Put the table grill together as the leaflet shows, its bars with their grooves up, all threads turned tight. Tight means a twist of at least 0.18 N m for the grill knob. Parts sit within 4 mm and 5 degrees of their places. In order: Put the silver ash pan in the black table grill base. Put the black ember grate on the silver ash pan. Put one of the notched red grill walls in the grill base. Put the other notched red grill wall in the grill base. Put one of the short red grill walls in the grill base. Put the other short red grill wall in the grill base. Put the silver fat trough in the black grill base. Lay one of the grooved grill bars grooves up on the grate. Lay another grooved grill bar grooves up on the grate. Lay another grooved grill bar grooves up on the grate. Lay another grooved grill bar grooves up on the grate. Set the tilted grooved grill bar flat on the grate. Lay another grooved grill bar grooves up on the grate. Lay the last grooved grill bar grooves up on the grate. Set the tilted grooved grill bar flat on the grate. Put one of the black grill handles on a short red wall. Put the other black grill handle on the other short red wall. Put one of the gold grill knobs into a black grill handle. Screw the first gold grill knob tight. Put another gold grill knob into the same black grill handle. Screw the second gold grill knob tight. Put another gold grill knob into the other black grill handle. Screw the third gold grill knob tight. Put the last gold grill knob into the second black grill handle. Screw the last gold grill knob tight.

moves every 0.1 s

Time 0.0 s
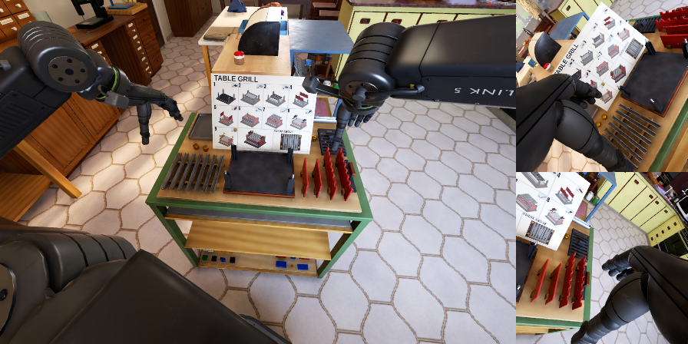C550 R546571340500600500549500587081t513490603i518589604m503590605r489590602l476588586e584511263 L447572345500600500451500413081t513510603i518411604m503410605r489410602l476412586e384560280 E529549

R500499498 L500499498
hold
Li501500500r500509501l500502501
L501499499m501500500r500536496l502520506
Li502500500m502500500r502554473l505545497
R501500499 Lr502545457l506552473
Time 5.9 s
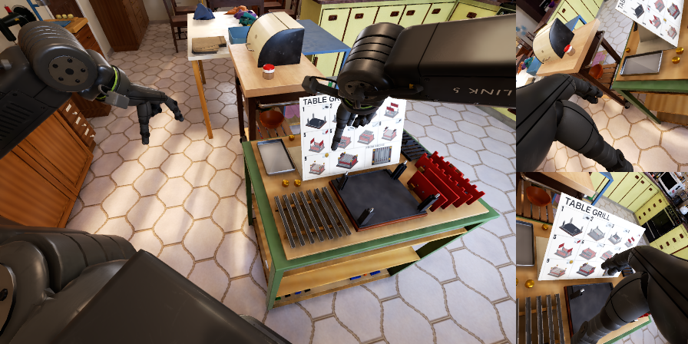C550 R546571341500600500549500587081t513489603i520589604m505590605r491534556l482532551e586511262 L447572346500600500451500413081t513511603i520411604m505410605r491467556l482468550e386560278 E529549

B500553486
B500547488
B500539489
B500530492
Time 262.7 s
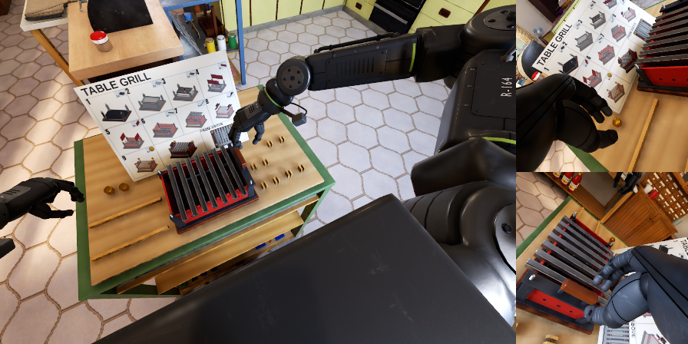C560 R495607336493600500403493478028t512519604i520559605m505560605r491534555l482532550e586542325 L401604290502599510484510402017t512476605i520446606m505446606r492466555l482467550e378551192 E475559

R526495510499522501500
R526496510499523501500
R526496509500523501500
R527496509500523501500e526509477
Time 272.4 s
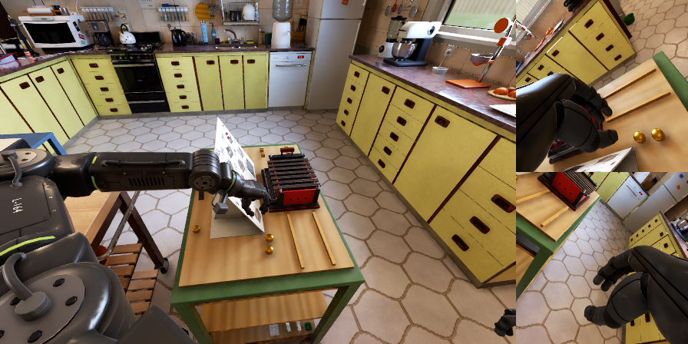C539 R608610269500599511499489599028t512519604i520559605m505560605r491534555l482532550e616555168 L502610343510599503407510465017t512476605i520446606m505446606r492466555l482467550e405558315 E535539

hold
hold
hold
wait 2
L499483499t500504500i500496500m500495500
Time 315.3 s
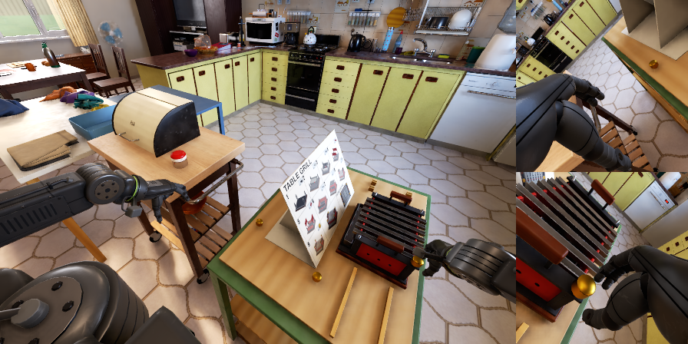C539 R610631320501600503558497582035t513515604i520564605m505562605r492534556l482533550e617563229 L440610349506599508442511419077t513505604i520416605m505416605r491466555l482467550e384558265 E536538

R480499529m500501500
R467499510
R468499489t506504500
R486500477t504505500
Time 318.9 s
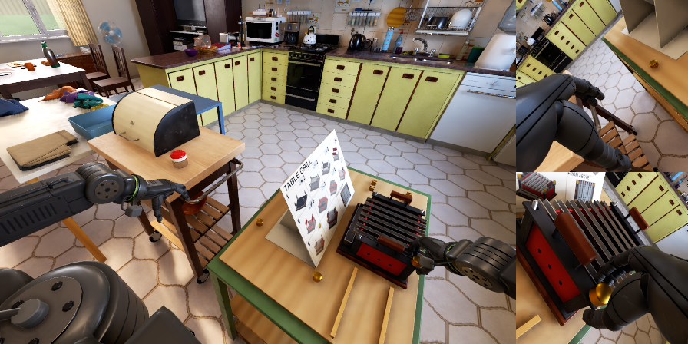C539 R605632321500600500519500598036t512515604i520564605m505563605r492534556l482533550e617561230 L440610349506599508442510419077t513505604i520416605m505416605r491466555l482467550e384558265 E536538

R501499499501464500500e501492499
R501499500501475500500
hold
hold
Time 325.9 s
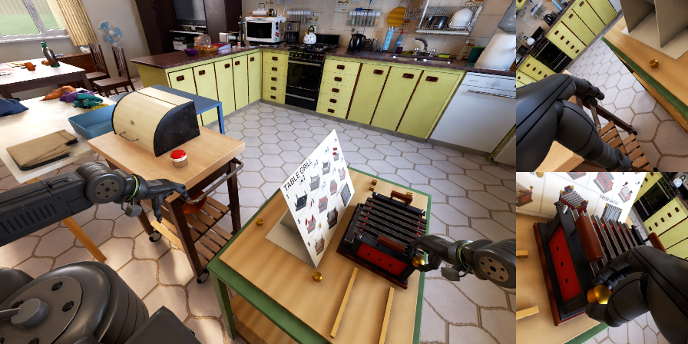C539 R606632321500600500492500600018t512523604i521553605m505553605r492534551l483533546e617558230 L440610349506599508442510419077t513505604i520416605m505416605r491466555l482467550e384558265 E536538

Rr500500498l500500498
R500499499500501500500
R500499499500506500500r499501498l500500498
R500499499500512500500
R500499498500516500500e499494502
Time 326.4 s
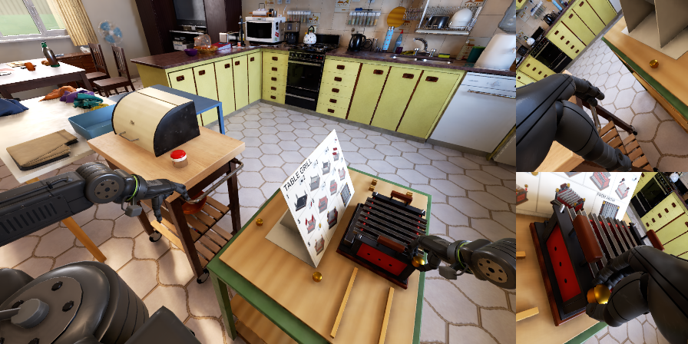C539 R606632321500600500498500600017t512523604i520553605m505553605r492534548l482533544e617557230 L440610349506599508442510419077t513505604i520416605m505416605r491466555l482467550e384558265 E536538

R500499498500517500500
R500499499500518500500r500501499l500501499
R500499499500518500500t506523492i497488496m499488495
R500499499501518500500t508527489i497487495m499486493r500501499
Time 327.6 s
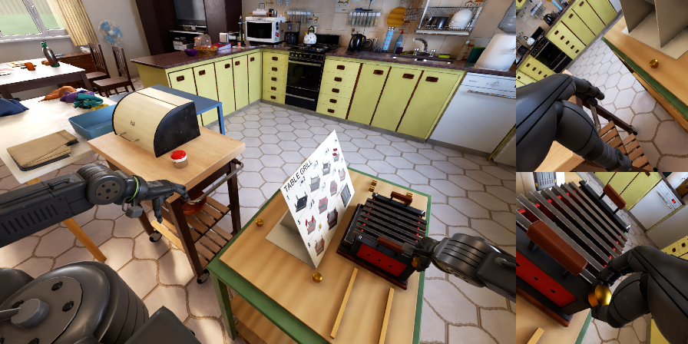C539 R606632321499600501558500581016t505524603i519551605m508554606r492536547l482535543e615561234 L441611349507599508442510419077t513505604i520416605m505416605r491466555l482467550e384558265 E536538

R500499498500518500500
R501499498499513500500m495481490
hold
hold
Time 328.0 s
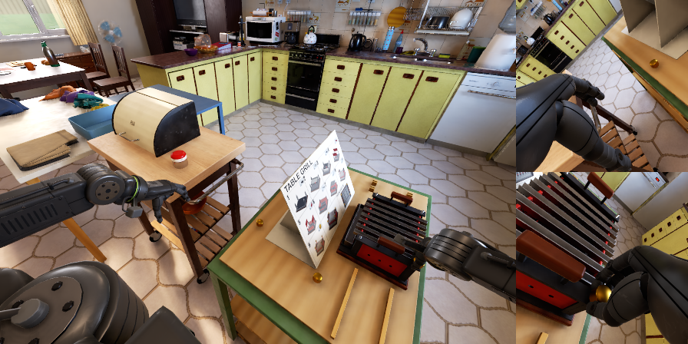C539 R606632321499600500571500571014t513524604i520550605m500552605r492536547l482535543e614562236 L441611348507599508442510419077t513505604i520416605m505416605r491466555l482467550e384558264 E536538

Rt509530486m505487494
hold
Rt506523491i498489496m504490496
Rt501508498i499496499m498495498
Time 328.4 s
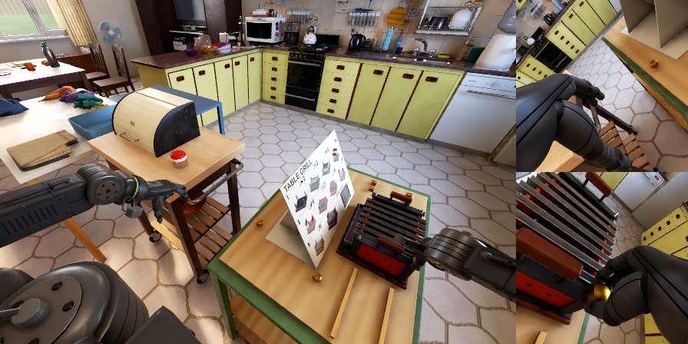C539 R606632321500600500571500570015t515524604i521552605m504553605r492536547l482535543e614562237 L440610349506599508442510419077t513505604i520416605m505416605r491466555l482467550e384558265 E536538

Rt499500500i499500500m496499499
Rt499499500i499501500m497500499
Rt500499500i499502500m499501500
Rt500498500m499502500
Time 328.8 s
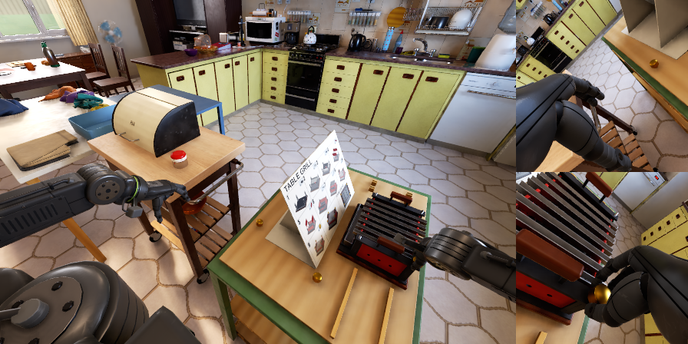C539 R606632321500600500571500570019t513522604i521554605m500553605r492536547l481535543e614562237 L441611349507599508442510419077t513505604i520416605m505416605r491466555l482467550e384558265 E536538

Rt500495500i500506500m500506500r500499502l500499502
Rt500492500i500510500m502509500r500499503l500499503
Rt500494500i499511499r500497504l501498505
Rt500497500i499505500m504505500r500499505l500499503
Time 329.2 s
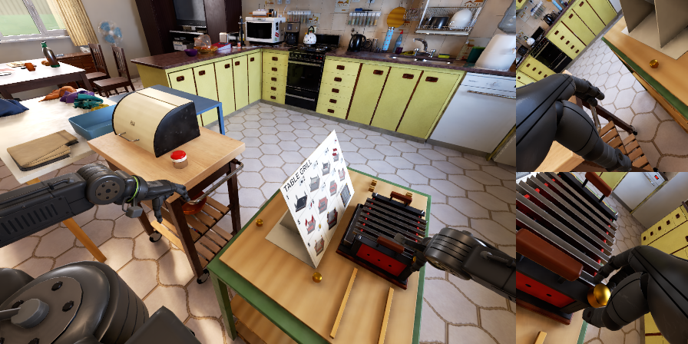C539 R606632321499600500571500570034t513515604i520563605m501561605r492534550l482534546e614562237 L440611349507599508442510419077t513505604i520416605m505416605r491466555l482467550e384558265 E536538

Rl500500503
Rm503501500r500501503l500500501
R500500498501498500500r500500502l501500501
R500500498501490500500r500500502l501500501e503497495
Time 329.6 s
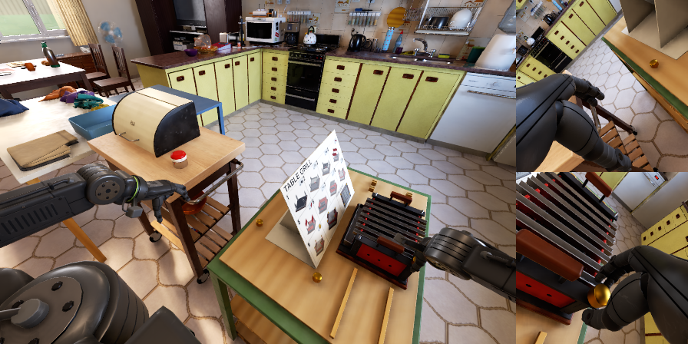C539 R606632321500600500571500571036t513515604i520564605m505563605r492534554l482533548e614562237 L440611349507599508442510419077t513505604i520416605m505416605r491466555l482467550e384558265 E536538

R502499497501483500500
R509496492501484499500l500500501
R517494488503491498500
R518495495
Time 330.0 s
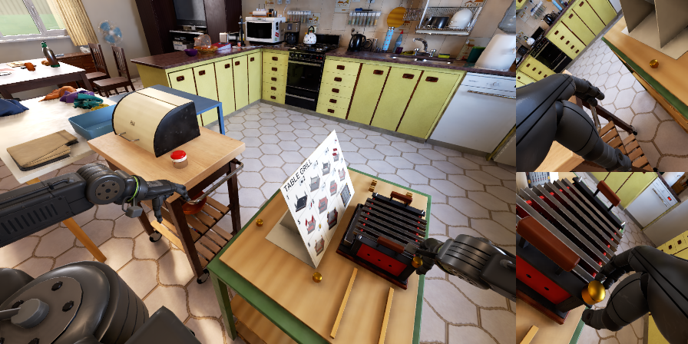C539 R608631319501600502558498581036t513515604i520564605m505563605r492534555l482533549e617560232 L440610349507599508442510419077t513505604i520416605m505416605r491466555l482467550e384558265 E536538

R512497507
R493499520e491500519
R476500523e487501526
R466499507e492501516
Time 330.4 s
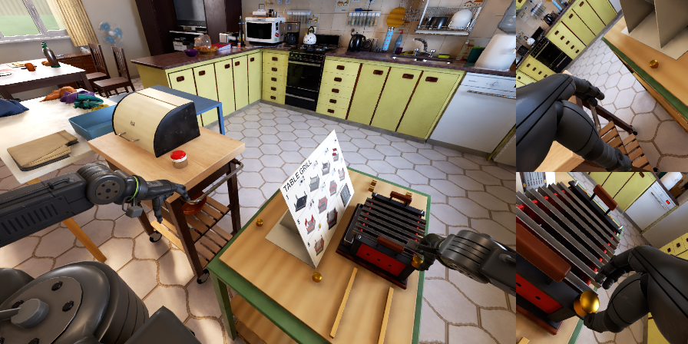C539 R608631324501600503558497582040t506510604i520564605m505563605r492534555l482533550e615560235 L440610349506599508442510419077t513505604i520416605m505416605r491466555l482467550e384558265 E536538

R467498489t507505500e500500500
R486499477t505505500e507498487
R507499476t501502500
R521500478
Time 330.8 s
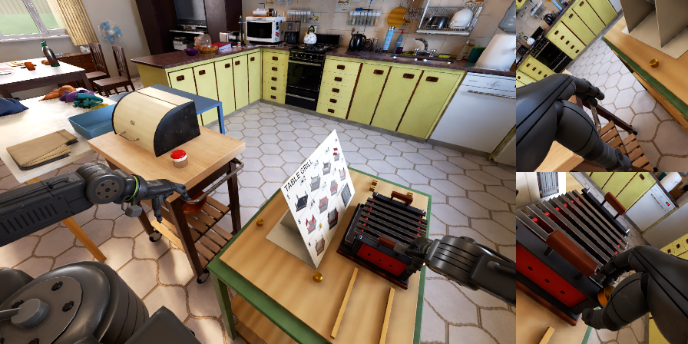C539 R602630319501600504557496582038t513515604i520564605m506568606r492534555l482533550e616559233 L441610349507599508442510419077t513505604i520416605m505416605r491466555l482467550e385558264 E536538

R527500481t499500500
R526499497i500498500m499492499
R521499516i498493500m500496500
R501499530m500499500e487502529
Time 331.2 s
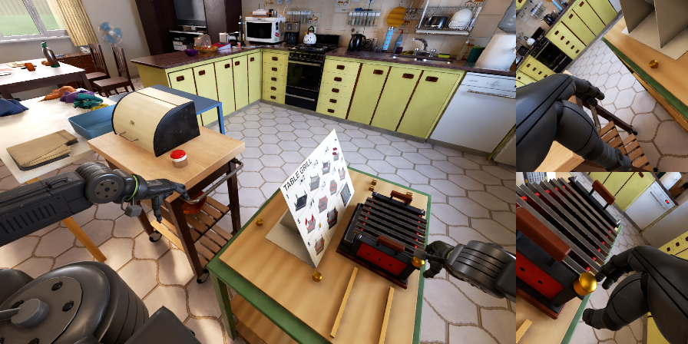C539 R610630318501600503558497582035t513515604i520564605m505563605r492534555l482533550e617559231 L440609349506599508442511419077t513505604i520416605m505416605r491466555l482467550e384558265 E536538

R480500529i500499500m500501500e485501531
R467499509i500501500e491499518
R467498489t507504501
R486499477t505504500
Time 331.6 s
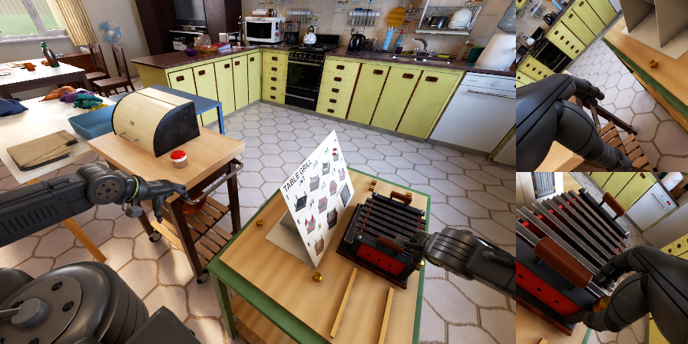C539 R602631323501600503558497582037t511514604i520563606m505563605r492534555l482533550e614560236 L440611349507599508442510419077t513505604i520416605m505416605r491466555l482467550e384558264 E536538

R507500476
R521500478
R527501481
R527500497m499492499e502498496
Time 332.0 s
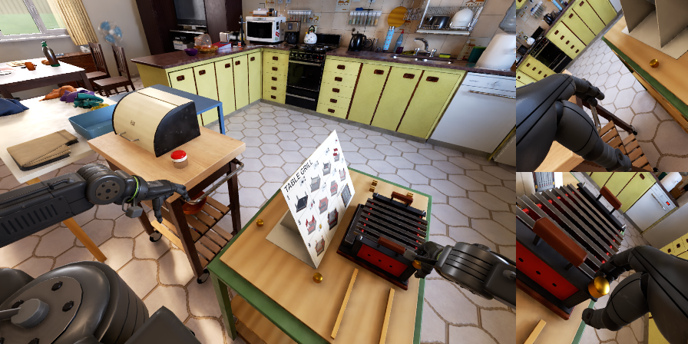C539 R606631316501600503557496582040t513515604i522569606m505567606r492534555l482533550e618560229 L441611348507599508442510419077t513505604i520416605m505416605r491466555l482467550e384558264 E536538

R522499516t499500500i498493499e495498512
R501498530m500499500e487499529
R479499529i500499500m500501500
R467499509
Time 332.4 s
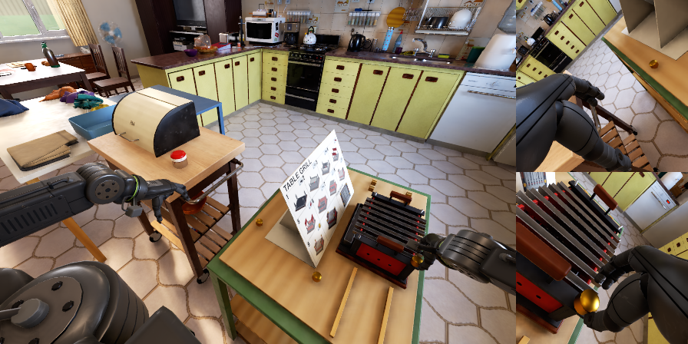C539 R608631324501600503558497582039t506511604i520563605m505563605r492534555l482533550e615559236 L440610349506599508442510419077t513505604i520416605m505416605r491466555l482467550e384558265 E536538

R467499489t507504501
R486499477t505504500
R507499476t502501500
R521500478
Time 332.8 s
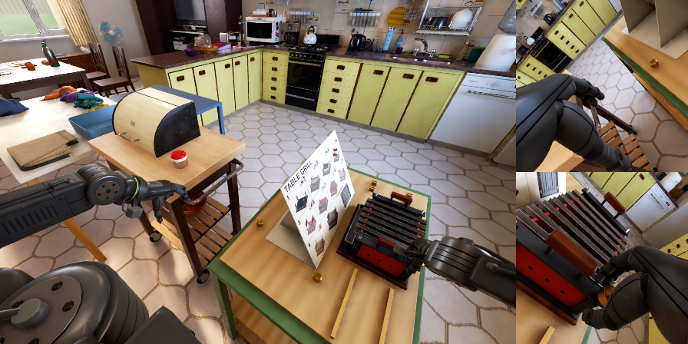C539 R601631319501600504557496582038t513515604i520563605m507568606r492534555l482533550e616560233 L441611349507599508442510419077t513505604i520416605m505416605r491466555l482467550e385558264 E536538

R527500480m498495499e509495480
R524500490t499500500m498492498
R518500502
R501501513498500501500i499495499m500499500
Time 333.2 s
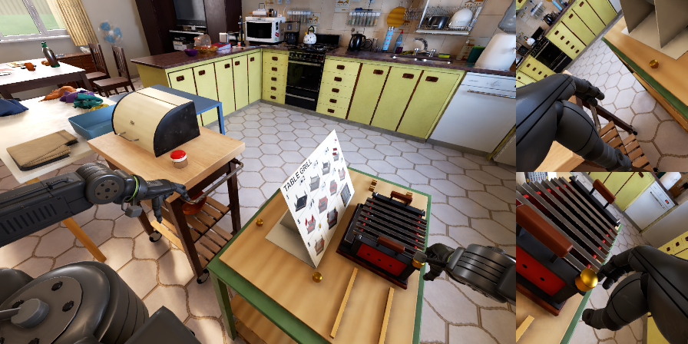C539 R609630316501600503558497582036t513515604i520564606m505563604r492534555l482533550e618558229 L440610349506599508442511419077t513505604i520416605m505416605r491466555l482467550e384558265 E536538

R487504517497498502500i500499500
R486504513497487501500m501501501
R492502506499475500500i500501500e500497501
R498500500500466500500e504491491
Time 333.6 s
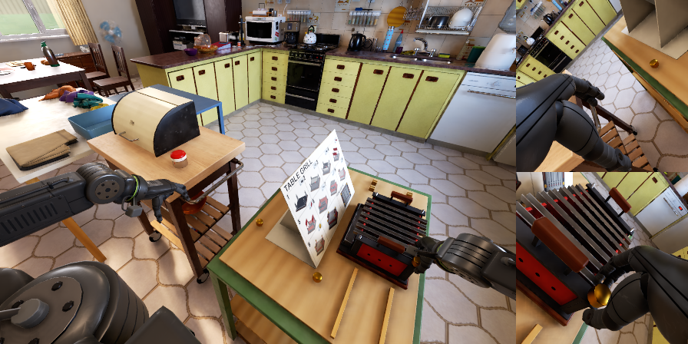C539 R606632321500600500546500589036t512515604i520563605m505564605r492534555l482533550e616559233 L441610349507599508442510419077t513505604i520416605m505416605r491466555l482467550e384558264 E536538

R500499497501463500500
R501499498501462500500
R501499499501464500500
R501498500501475500500
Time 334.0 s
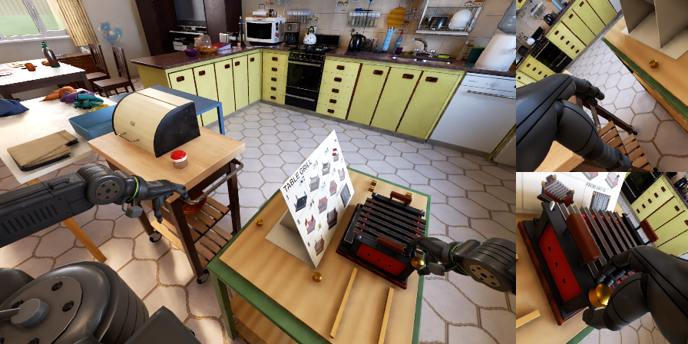C539 R605633321500600499503501600036t512515604i520563605m506564605r492534555l482533550e617556231 L440610349507599508442510419077t513505604i520416605m505416605r491466555l482467550e384558265 E536538

hold
hold
hold
hold
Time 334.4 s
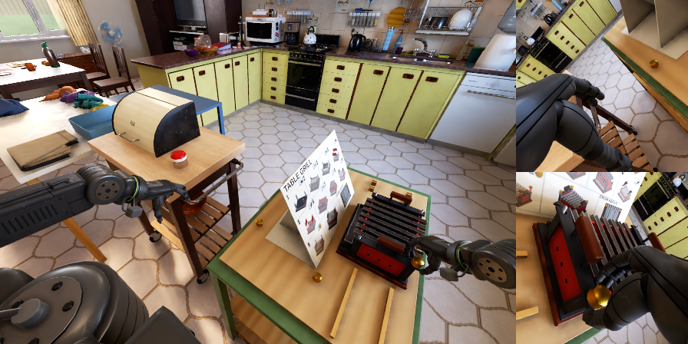C539 R606632321500600500492500600036t512515604i520563605m506564605r492534555l482533550e617556231 L440610349507599508442510419077t513505604i520416605m505416605r491466555l482467550e384558265 E536538

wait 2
Rt500505500i500495500m500495500
hold
Rm500495500
Rt500504500i500496500m500494500
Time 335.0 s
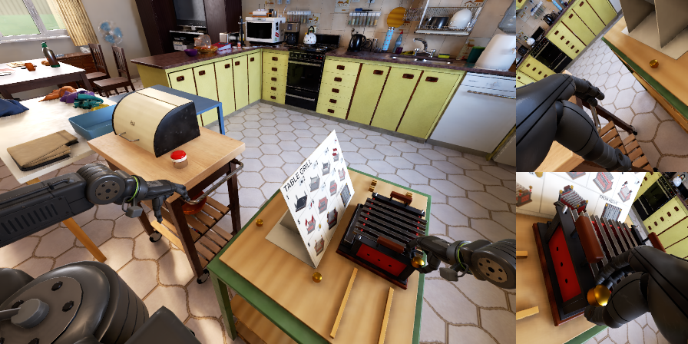C539 R606632321500600500492500600026t512520604i520559605m506559605r492534555l482533550e617556231 L440610349507599508442510419077t513505604i520416605m505416605r491466555l482467550e384558265 E536538

Rt500504500i500496500m500495500
Rt500504500i500496500m500494500
Rt500499500i500496500
Ri500496500m500499499
Ri500495500
Rt500502500i500499500m500498499
